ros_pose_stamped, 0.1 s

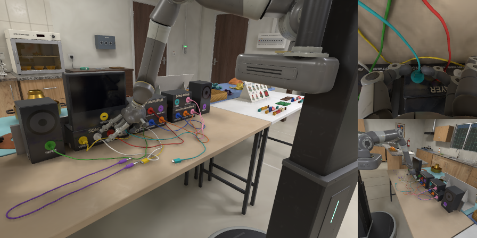R 584 414 37, 40 22 -89, -30 95 10, 22, tips 0 -26 159, 30 122 159, 0 19 158, -30 125 157. Base. Camera -345 648 437, 82 -47 -32, -49 -87 4
pose: {position: {x: 0.5840, y: 0.4140, z: 0.0370}, orientation: {x: -0.137, y: 0.963, z: 0.082, w: 0.218}}
gripper: {position: 0.0219}
thumb: {thumb_x: 0.0000, thumb_y: -0.0258, thumb_z: 0.1590}
index: {index_x: 0.0303, index_y: 0.1223, index_z: 0.1591}
middle: {middle_x: 0.0000, middle_y: 0.0194, middle_z: 0.1582}
ring: {ring_x: -0.0303, ring_y: 0.1251, ring_z: 0.1566}
base: {forward: 0.0000, left: 0.0000, turn_left: 0.000}

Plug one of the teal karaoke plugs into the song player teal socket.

pose: {position: {x: 0.5858, y: 0.4184, z: 0.0395}, orientation: {x: -0.137, y: 0.963, z: 0.084, w: 0.215}}
gripper: {position: 0.0335}
thumb: {thumb_x: 0.0000, thumb_y: -0.0261, thumb_z: 0.1579}
index: {index_x: 0.0303, index_y: 0.1264, index_z: 0.1552}
middle: {middle_x: 0.0000, middle_y: 0.0300, middle_z: 0.1626}
ring: {ring_x: -0.0303, ring_y: 0.1250, ring_z: 0.1567}
base: {forward: 0.0003, left: 0.0000, turn_left: -0.001}
